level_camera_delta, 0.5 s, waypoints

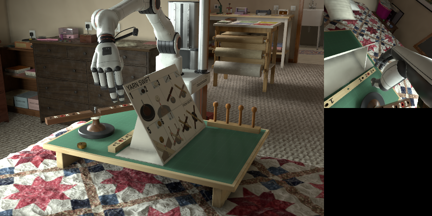R -163 381 1368, 11 99 7, 5 6 -100, 47, tips 21 33 176, 33 101 178, 9 101 178, -14 57 94, -30 56 84. Base. Camera 1348, 0 30 95, 100 0 0

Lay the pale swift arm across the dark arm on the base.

R523546515493436502501t500500500m500500500r500500500l500500500
